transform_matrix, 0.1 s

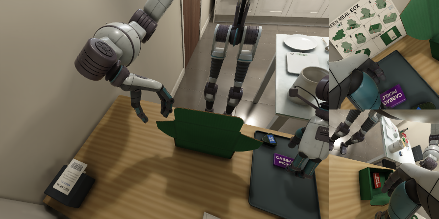R 764 -198 1048, 37 25 -90, -72 68 -11, 50, tips 21 23 153, 30 93 154, 6 94 154. L 704 281 906, 0 -1 -100, -100 2 0, 73, tips 21 -11 153, 30 -104 155, 6 -104 154. Base. Camera 1033 13 1500, -52 -32 -79, -37 92 -13
right matrix: -0.585 -0.723 0.367 0.764 -0.689 0.682 0.247 -0.198 -0.429 -0.108 -0.897 1.048; gripper: 0.050; thumb: 0.021 0.023 0.153; index: 0.030 0.093 0.154; middle: 0.006 0.094 0.154
left matrix: -0.019 -1.000 0.002 0.704 -1.000 0.019 -0.006 0.281 0.006 -0.002 -1.000 0.906; gripper: 0.073; thumb: 0.021 -0.011 0.153; index: 0.030 -0.104 0.155; middle: 0.006 -0.104 0.154
base: 0.000 0.000 0.000

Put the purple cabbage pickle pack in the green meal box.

right matrix: -0.585 -0.723 0.367 0.764 -0.689 0.682 0.247 -0.198 -0.429 -0.109 -0.897 1.048; middle: 0.006 0.094 0.155
left matrix: -0.020 -1.000 0.002 0.704 -1.000 0.020 -0.006 0.282 0.006 -0.002 -1.000 0.885; gripper: 0.069; thumb: 0.021 -0.015 0.153; index: 0.030 -0.102 0.155; middle: 0.006 -0.103 0.154
